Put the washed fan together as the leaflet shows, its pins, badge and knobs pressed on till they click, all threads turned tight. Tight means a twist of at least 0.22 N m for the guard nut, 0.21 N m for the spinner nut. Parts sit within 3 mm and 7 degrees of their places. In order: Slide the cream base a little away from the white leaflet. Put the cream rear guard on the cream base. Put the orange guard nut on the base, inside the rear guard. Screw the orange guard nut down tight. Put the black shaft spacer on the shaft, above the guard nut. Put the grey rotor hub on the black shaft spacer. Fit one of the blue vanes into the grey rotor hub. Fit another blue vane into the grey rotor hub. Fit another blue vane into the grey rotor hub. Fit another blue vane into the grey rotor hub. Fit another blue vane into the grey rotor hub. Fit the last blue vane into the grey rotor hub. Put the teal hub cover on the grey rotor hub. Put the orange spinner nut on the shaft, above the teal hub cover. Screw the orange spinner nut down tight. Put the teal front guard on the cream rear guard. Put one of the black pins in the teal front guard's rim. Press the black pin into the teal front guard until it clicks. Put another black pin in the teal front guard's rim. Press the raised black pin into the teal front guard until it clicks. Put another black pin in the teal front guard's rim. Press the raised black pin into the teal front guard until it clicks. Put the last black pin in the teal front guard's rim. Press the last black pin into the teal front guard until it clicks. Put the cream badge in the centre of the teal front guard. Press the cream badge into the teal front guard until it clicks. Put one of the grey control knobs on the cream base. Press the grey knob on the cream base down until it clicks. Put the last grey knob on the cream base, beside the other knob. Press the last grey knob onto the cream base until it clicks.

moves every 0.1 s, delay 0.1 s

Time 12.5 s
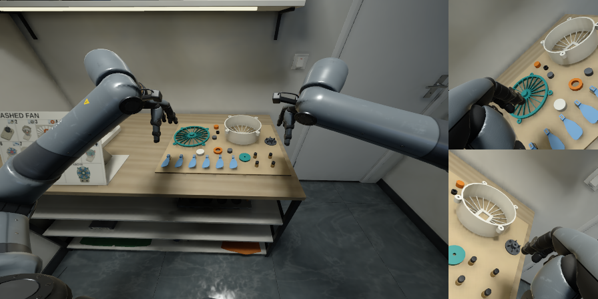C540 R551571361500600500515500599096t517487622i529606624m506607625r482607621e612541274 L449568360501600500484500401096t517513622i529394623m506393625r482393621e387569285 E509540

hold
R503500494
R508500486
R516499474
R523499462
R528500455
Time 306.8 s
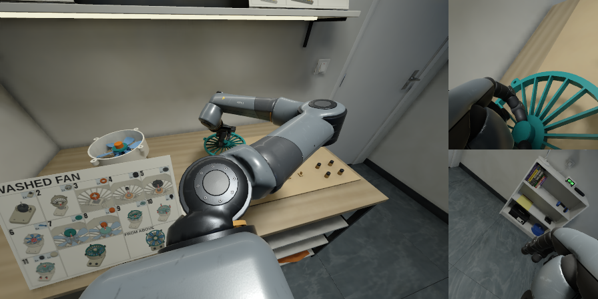C540 R609571188499600500597501525096t517487622i529606623m506607625r482607621e531531108 L493609399500600500478500402011t517473608i526436609m506455564r487458557e552542329 E576540

L445474495500472500500e487492513
L442475494500471500500
L443476494500472500500
L442478493500472501500
L442480492500473501500
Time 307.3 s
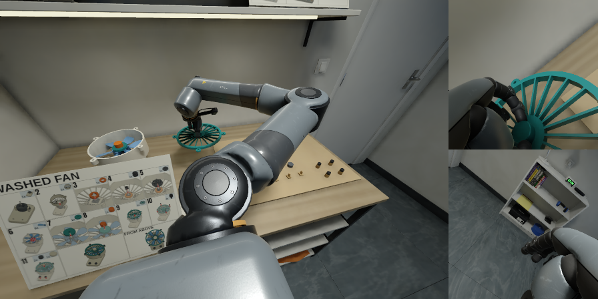C540 R609570188499600500597501525096t517487622i529606623m506607625r482607621e531531108 L462594396501600501530500405011t517473608i526436609m506455564r487458557e543539338 E576540

L442481491500473501500
L442481490499472500500
L441483489500471500500
L441485488500472501500
L440486487500472501500
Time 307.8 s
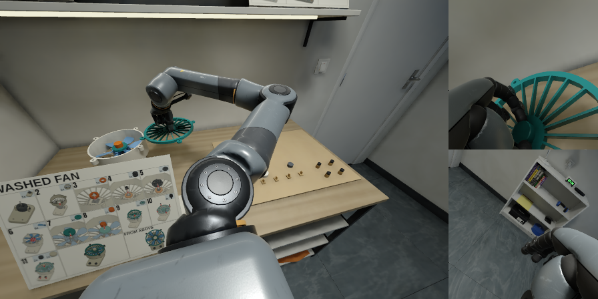C540 R609571188499600500597501525096t517487622i529606623m506607625r482607621e531531108 L431585391501600501574500432011t517473608i526436609m506455564r487458557e527542349 E576540

L440488486500472501500
L439490484500473501500
L439494483500476501500
L442499483500482501500
L447504483500488501500
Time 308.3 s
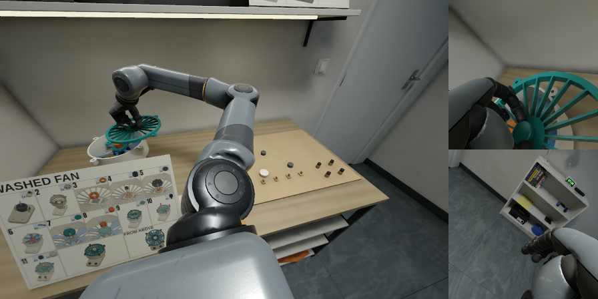C540 R609571188499600500597501525096t517487622i529606623m506607625r482607621e531531108 L398579382500600501597500474011t517473608i526436609m506455563r487458557e503542356 E576540

L462510486500494500500
L478513491500498500500
L491510496
hold
L501500500500500501500
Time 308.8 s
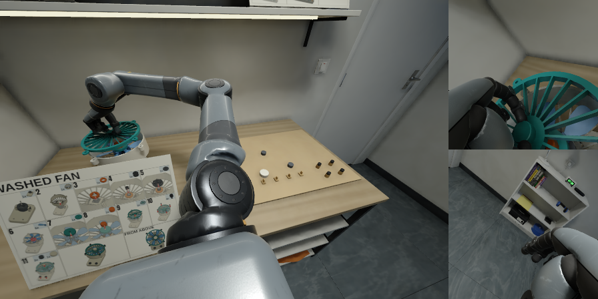C540 R609571188499600500597501525096t517487622i529606623m506607625r482607621e531531108 L383584377500600501598500482011t517473607i526436609m506455563r487458557e493540356 E576540

hold
L500500500
L500504501500498501500
L501508501500497502500
L502510501500496503500
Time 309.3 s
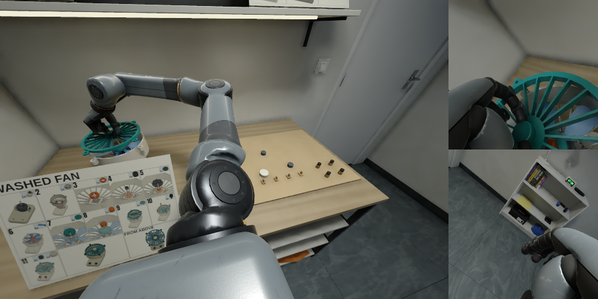C540 R609571188499600500597501525096t517487622i529606623m506607625r482607621e531531109 L383585377499600501599502484011t517473607i526436609m506455563r487458557e494541356 E576540

L502510501500496503500
L501509500
L500508500
L500509500
L500508500
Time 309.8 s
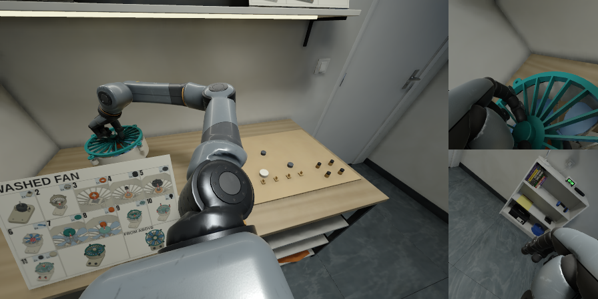C540 R609571188499600500597501525096t517487622i529606623m506607625r482607621e531531108 L384591378495600501599505488011t517473607i526436609m506455563r487458557e496543356 E576540

L500504500
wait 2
Lt501498499i500504498
Lt500501500i500501500
Li500499500
L500501500t500502500i500498500
Lt500502500i500498500
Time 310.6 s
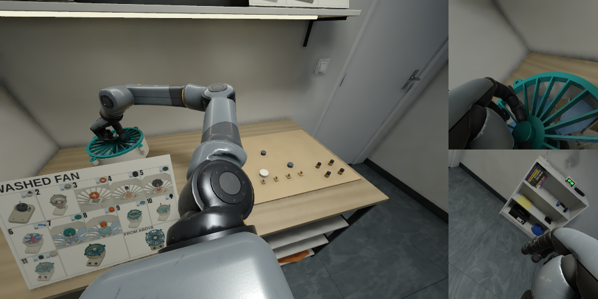C540 R609571188499600500597501525096t517487622i529606623m506607625r482607621e531531108 L384592378495600501599505488014t517475608i526434609m506455563r487458557e496543356 E576540

Lt500503500i500497500
Lt500503500i500497500
Lt500501500i500497500m500501504r500501504
Lm500500506r500501505
Lm500500506r500501505
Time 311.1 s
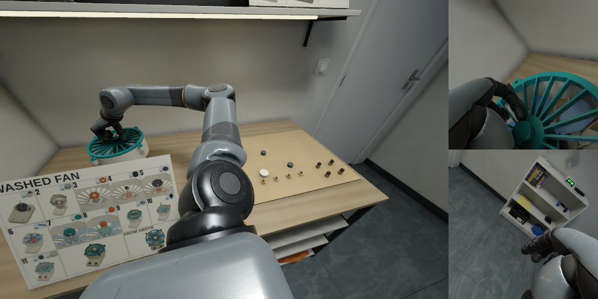C540 R609571188499600500597501525096t517487622i529606623m506607625r482607621e531531108 L384592378495600501599505488018t517478608i526430609m506456567r487459560e496543356 E576540

L500494499m500500506r500501505
L500485500m500500505r500501505
L506480500m500500504
L517482501
L533488502500503500500t501497500i500502499
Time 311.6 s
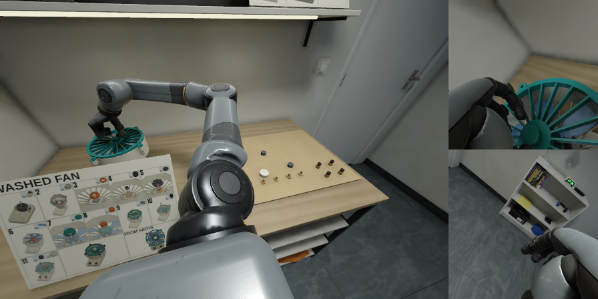C540 R609570188499600500597501525096t517487622i529606623m506607625r482607621e531531109 L387586378495600501599505488018t517477608i526430609m506456574r487460566e499543357 E576540

L548492503500506500500i500503499r500500499e543504495
L560495503499510499500t500498500r500499500e552503490
L565497502499515499500t500501500i500501500e556500484
L565498502500520499500t500498499i500503499m500501499r500500499
L564500502500524499500t500498500i500502500m500500501r500500501
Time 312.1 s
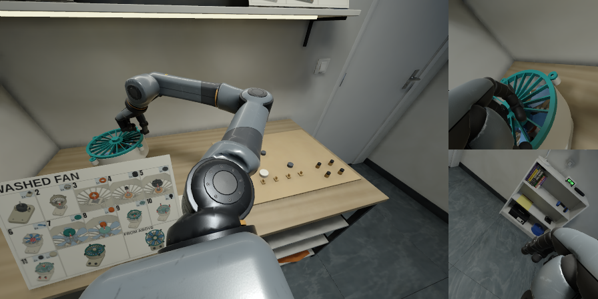C540 R609571188499600500597501525096t517487622i529606623m506607625r482607621e531531108 L417583379495600502594505466014t517475607i526433608m506456574r487459566e526544350 E576540

L563501503500526499500t500499500m500501500r500501500
L563502503499528499500t500499501m500500501r500500501
L563502503499529499500t500499500i500501500
L562503502500529499500t500497499i500504499m500500498r500500498
L561503502500529499500t500500499i500500501m500499500r500499500
